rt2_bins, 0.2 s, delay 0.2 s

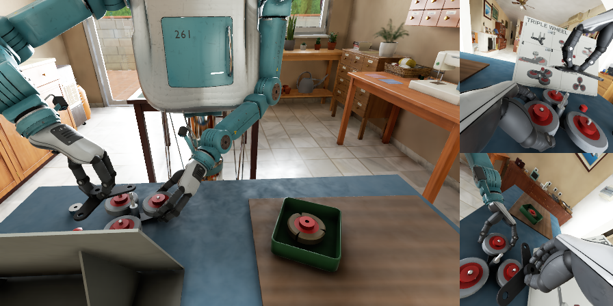R 479 -226 143, 0 0 -100, 42 91 0, 20, tips 15 29 124, 23 65 125, 7 63 126. L 405 -127 33, 9 -82 -57, -99 -12 1, 72, tips 15 -5 125, 24 -91 126, 6 -92 125. Base. Camera 904 -17 437, -87 12 -48, 14 99 -1

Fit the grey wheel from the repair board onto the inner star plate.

0 128 128 128 128 128 128 242 128 128 128 128 128 128 128 128 128 128 128 128 128 128 128 105 128 128 128 128 128 128 128 128 128 128 128 128
